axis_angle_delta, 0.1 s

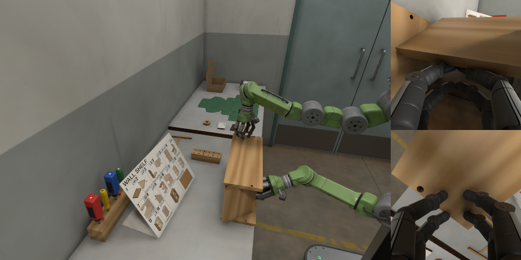R 688 -211 248, 1 0 -100, 69 73 1, 21, tips 19 -19 147, 18 18 147, -18 19 147, -18 -18 147. L 615 63 114, 89 25 -37, 36 11 93, 0, tips 17 8 146, 18 -6 146, -18 -8 146, -18 7 146. Base. Camera 643 891 916, 24 -83 -51, -96 -27 -1

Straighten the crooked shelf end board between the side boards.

right position: -0.2 -0.1 -2.1; rotation: -0.40 0.91 -0.11 0.8; gripper: 3.1; thumb: -0.1 -0.5 0.2; index: 0.0 0.5 0.2; middle: 0.0 0.2 0.1; ring: 0.0 -0.4 0.2
left position: -0.6 1.3 -0.3; rotation: 0.71 0.70 0.00 0.1; thumb: 0.1 0.0 0.0; index: 0.0 -0.1 0.1; middle: 0.0 0.0 0.0; ring: 0.0 0.0 0.0
base: 0.0 0.0 0.0
